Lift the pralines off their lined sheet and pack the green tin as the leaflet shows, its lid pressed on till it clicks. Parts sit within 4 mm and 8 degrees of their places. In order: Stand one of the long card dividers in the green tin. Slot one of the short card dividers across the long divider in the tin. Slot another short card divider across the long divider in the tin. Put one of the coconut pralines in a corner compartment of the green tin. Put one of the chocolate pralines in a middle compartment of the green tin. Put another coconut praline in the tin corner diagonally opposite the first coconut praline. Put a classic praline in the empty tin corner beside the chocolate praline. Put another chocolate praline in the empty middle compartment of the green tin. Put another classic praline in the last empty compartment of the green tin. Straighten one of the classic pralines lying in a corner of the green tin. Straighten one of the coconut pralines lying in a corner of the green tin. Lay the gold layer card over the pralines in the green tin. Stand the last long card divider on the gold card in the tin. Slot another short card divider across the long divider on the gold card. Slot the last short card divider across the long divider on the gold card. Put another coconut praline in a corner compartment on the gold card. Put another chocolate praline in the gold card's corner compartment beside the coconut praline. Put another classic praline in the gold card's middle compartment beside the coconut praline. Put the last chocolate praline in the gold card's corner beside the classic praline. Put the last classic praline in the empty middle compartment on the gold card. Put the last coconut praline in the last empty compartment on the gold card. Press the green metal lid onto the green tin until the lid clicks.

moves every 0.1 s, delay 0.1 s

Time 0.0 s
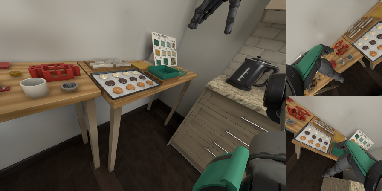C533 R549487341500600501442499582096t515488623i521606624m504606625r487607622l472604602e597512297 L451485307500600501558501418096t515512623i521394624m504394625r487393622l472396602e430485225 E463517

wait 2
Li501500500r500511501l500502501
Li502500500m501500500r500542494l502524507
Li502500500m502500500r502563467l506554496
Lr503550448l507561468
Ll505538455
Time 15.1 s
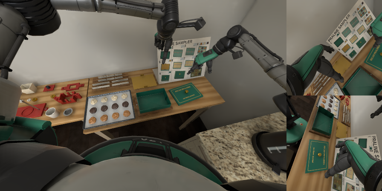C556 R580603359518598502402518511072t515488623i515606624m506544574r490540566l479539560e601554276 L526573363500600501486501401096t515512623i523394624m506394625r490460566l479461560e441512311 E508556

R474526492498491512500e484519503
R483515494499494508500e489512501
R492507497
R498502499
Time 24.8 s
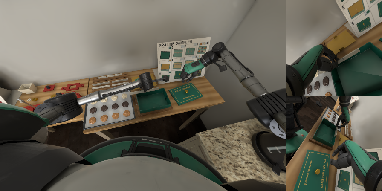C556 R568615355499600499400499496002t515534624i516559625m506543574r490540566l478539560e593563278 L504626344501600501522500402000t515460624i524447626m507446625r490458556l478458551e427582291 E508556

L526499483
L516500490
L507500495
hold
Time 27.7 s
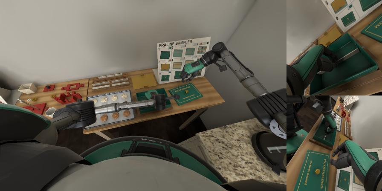C556 R568615355499600499400499496002t515534624i516559625m506543574r490540566l478539560e593563278 L516644336499600509522509403000t516460624i524447626m507446625r490457556l478458551e439588286 E508556

hold
Lt501491497i499504498m499504498
Lt500497499i499501499m500501499
Lt500501500i500499500m500499500
Lt500501500i500499500m500499500
Lt500502500i500498500m500498500
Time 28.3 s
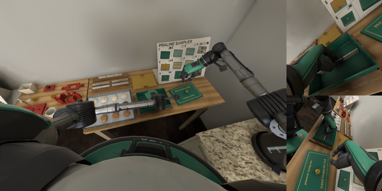C556 R568615355499600499400499496002t515534624i516559625m506543574r490540566l478539560e593563278 L516644336499600509522509403000t515461624i524445625m507445625r490457556l478458551e439588286 E508556

Lt500502500i500498500m500498500
Lt500506500i500494500m500494500r500501501l500501501
Li500494500m500494500r500501502l501502505
Lr500502506l500501503
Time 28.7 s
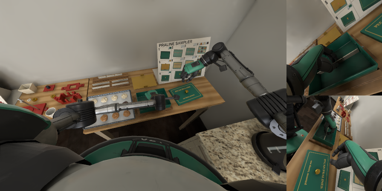C556 R568615355499600499400499496002t515534624i516559625m506543574r490540566l478539560e593563278 L516644336499600509522509403006t515464624i524442626m507442626r490457556l478458551e439588286 E508556

Lt500502500r500501504l501502505
Lr500503504l500500503
Lr500502504
Ll500500502
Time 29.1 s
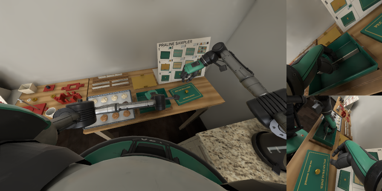C556 R568615355499600499400499496002t515534624i516559625m506543574r490540566l478539560e593563278 L516644336499600509522509403015t515468624i524438625m507438626r490459561l479460556e439588286 E508556

hold
L500498499r500499501
L500488499r500499501l500501501
L498477501r500499501
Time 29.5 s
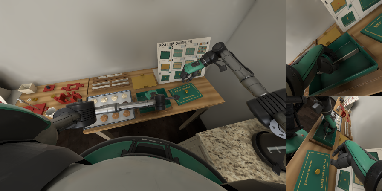C556 R568615355499600499400499496002t515534624i516559625m506543574r490540566l478539560e593563278 L516643336499600509522509403015t515468624i524438625m507438626r490461565l478460558e439588286 E508556

L492468506e490491509
L483467511499500500500l501500501e483488511
L470479518
L459493524498500500500
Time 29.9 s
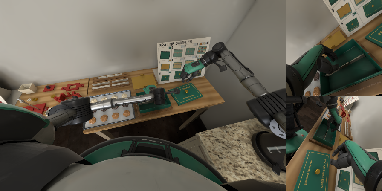C556 R567615356499600499400499496002t515534624i516559625m506543574r490540566l478539560e593563278 L512631338499600509522509403015t515468624i524438625m507438626r490460566l478461559e434585290 E508556

L454499527498500500500
L453500527498500500500
L453500527498501500500e467485498
L454500527498501500500e469483498
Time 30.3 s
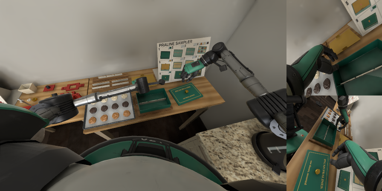C556 R568615355499600499400499496002t515534624i516559625m506543574r490540566l478539560e594563278 L494629349499600506522506403015t515468624i524438625m507438626r490460566l479461560e420580289 E508556

L454500528e473484497
L454500528499500500500
L453502528498499500500
L454504527
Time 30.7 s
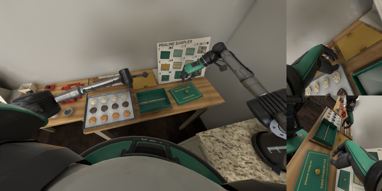C556 R568615355499600499400499496002t515534624i516559625m506543574r490540566l478539560e593563278 L471630363499600503522503402015t515468624i524438625m507438626r490460566l479461560e405572287 E508556

L455506526499500500500
L459506524498500500500
L467505519
L477504513
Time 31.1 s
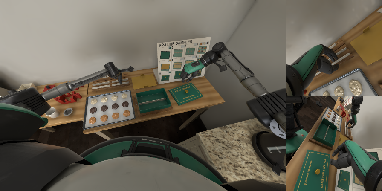C556 R568615355499600499400499496002t515534624i516559625m506543574r490540566l478539560e593563278 L454632373500600500522500402015t515468624i524438625m507438626r490460566l479461560e402570286 E508556

L489501507
L497499502
hold
L500500499500500500500
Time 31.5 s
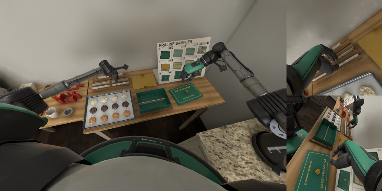C556 R568615355499600499400499496002t515534624i516559625m506543574r490540566l478539560e593563278 L448633377500600500522500402015t515468624i524438625m507438626r490460566l479461560e401569286 E508556

hold
hold
L500507500
L500515499e502502501
L500518499
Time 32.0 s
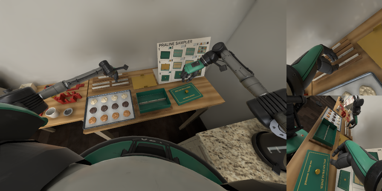C556 R568615355499600499400499496002t515534624i516559625m506543574r490540566l478539560e593563278 L448634377500600500522500402015t515468624i524438625m507438626r490460566l479461560e401569286 E508556

L500517500
L500516500
L500513499
L500507499
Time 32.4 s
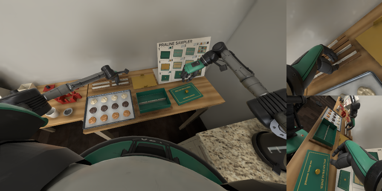C556 R568614355499600499400499496002t515534624i516559625m506543574r490540566l478539560e593562278 L448642376500600500522500402015t515468624i524438625m507438626r490460566l479461560e403571286 E508556

hold
L500500500
hold
Lt500497500i499503500m500503500
Lt500495500i499506500m500506500
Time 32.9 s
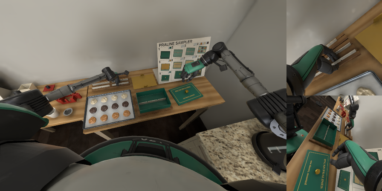C556 R568614355499600499400499496002t515534624i516559625m506543574r490540566l478539560e593562278 L448644376500600500522500402015t515468624i524438626m507438626r490460566l479461560e403572286 E508556

Lt500495500
Lt500495500i500506500m500506500
Lt500495500i500506500m500506500
Lt500496500i500506500m500506500
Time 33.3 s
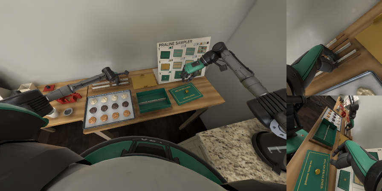C556 R568614355499600499400499496002t515534624i516559625m506543574r490540566l478539560e593562278 L448644376500600500522500402002t515462625i524445626m507445626r490460566l479461560e403572286 E508556

L500498500t500497499i500502499m499502499
L501488500t501491496i499504497m499504497r500500499l500500498
L502477499500501500500t501484493i498507496m499507495r500500497
L508472496500507499500t502482493i498508496l501500497
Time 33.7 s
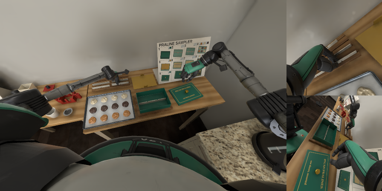C556 R568615355499600499400499496002t515534624i516559625m506543574r490540566l478539560e593562278 L448640376500600500522500402000t515461624i524447626m506447625r490460565l479461559e403571286 E508556

L515473493500513499500m499508496r500500497
L521476491500516500500r500500497l501500497
L525480490499518500500t501485494i498509496
L528487488499519499500m500508496r500500497l500500498
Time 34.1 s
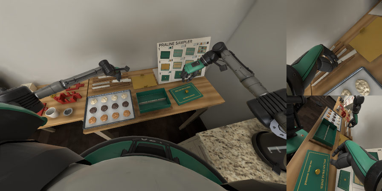C556 R568614355499600499400499496002t515534624i516559625m506543574r490540566l478539560e594562278 L456629373500600500503500400000t515460624i524447626m505447625r491460561l480461556e399567286 E508556

L529492487499519499500r500500497l500500498e499495502
L531496486499518499500e502496504
L532498486500518499500r499499498l500499498
L533501485500519499500
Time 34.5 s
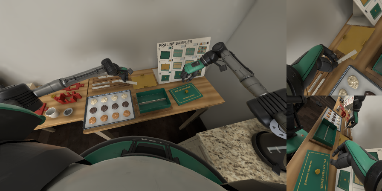C556 R568615356499600499400499496002t515534624i516559625m506543574r490540566l478539560e593563278 L469627367501600499475499403000t515460624i524447625m506447625r491460558l479461553e399565287 E508556

L532500486500519499500
L532499486499518499500r500499499l500499499
L532499486499518499500
L532500486500518499500
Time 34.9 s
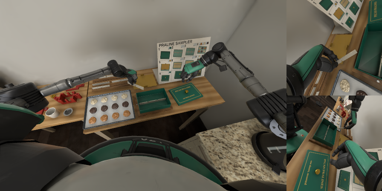C556 R568615355499600499400499496002t515534624i516559625m506543574r490540566l478539560e593563278 L483627361501600498449499414000t515460624i524447625m506447625r490459557l478459552e402566289 E508556

L532500486500518499500r500499499l500499499
L533499486499518499500
L533499486499519499500
L532500486500519499500
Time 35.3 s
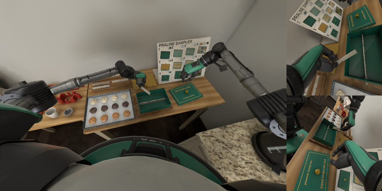C556 R568615355499600499400499496002t515534624i516559625m506543574r490540566l478539560e593563278 L499627354501600497424499435000t515460624i524447625m506447625r490458556l478458551e409568294 E508556

L532500486500518499500e517499511
L532500486499518499500
L532499486500518499500
L531499486500518499500
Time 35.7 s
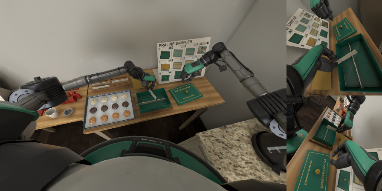C556 R568615355499600499400499496002t515534624i516559625m506543574r490540566l478539560e593563278 L511627349501600497411500455000t515460624i524447625m506447625r490458556l478458551e415568297 E508556

L529499487500517499500
L524499490499513499500
L516500493500509500500
L508499496
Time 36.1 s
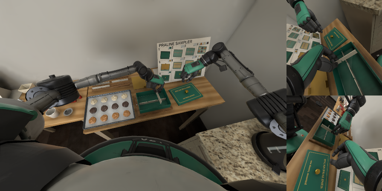C556 R567615355499600499400499496002t515534624i516559625m506543574r490540566l478539560e593563278 L523627343501600496403500477000t515460624i524447625m506447625r490458556l478458551e426569301 E508556

hold
hold
hold
L500500500
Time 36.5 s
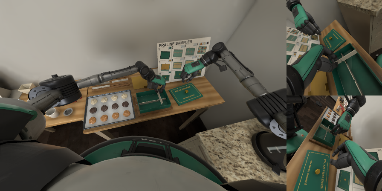C556 R568615355499600499400499496002t515534624i516559625m506543574r490540566l478539560e593563278 L524627343501600497402500478000t515460624i524447625m506447625r490458556l478458551e426569301 E508556

hold
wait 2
L497502498500499495500
L496505496500499491500
L496506497500499494500
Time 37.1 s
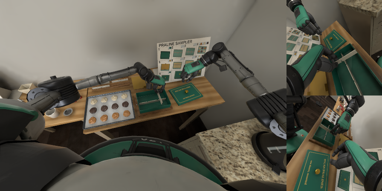C556 R567615355499600499400499496002t515534624i516559625m506543574r490540566l478539560e593563278 L523627343506600496403505477000t515460624i524447625m506447625r490458556l478458551e425570300 E508556

L498504499
L500504499
L501505500
L501505502
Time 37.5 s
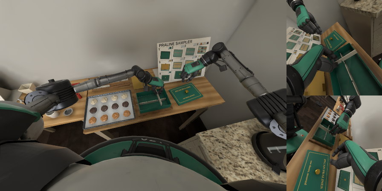C556 R568615355499600499400499496002t515534624i516559625m506543574r490540566l478539560e593563278 L523630342509600497403508477000t515460624i524447625m506447625r490458556l478458551e423572298 E508556

L499504503t502485495i497510496r500499500
L499504502503500500500
L500504500505500501500
L500506498505500501500
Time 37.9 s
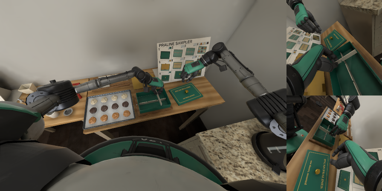C556 R568615355499600499400499496002t515534624i516559625m506543574r490540566l478539560e593563278 L523632343509600499403508477000t515460624i523447625m506447625r490457556l478458551e423572298 E508556

L500507498
L500510498501500500500
L500512499501500500500
L500512500
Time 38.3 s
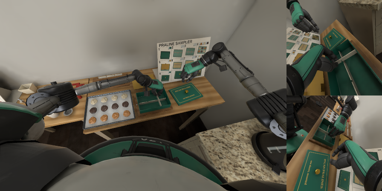C556 R568615355499600499400499496002t515534624i516559625m506543574r490540566l478539560e593563278 L523636343508600503403509477000t515460624i523447625m506447625r490457556l478458551e423574296 E508556

L500511500
L501510499
L501508500
L500504500
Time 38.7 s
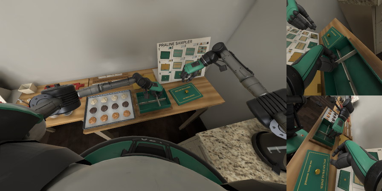C556 R568615355499600499400499496002t515534624i516559625m506543574r490540566l478539560e593563278 L523640343508600503403509477000t515460624i523447625m506447625r490457556l478458551e425575296 E508556

L498502499
L499502500
L502502500
L501502500
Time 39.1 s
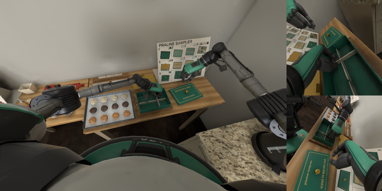C556 R568615355499600499400499496002t515534624i516559625m506543574r490540566l478539560e593563278 L523642343508600503403509477000t515460624i523447625m506447625r490457556l478458551e425576295 E508556

L499504500
L499506499
L500506499
hold
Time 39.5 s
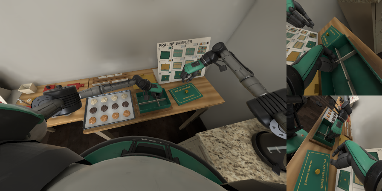C556 R568615355499600499400499496002t515534624i516559625m506543574r490540566l478539560e593563278 L523644342508600503403509477000t515460624i523447625m506447625r490457556l478458551e425576295 E508556

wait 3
Lt501488496i499507497m499506497
Lt500496499i500502499m500502499
Lt500501500i500499500m500499500
Lt500501500i499499500m500499500
